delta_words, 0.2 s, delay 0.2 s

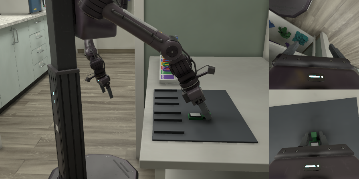R 259 461 1043, 50 87 -4, -7 0 -100, 35. L -178 667 1842, 26 96 14, -47 0 88, 110. Base. Camera 1305, 0 33 94, 100 1 0

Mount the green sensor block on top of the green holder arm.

R right 0 tipaway 0 close 35 L right 0 tipaway 0 B500500500
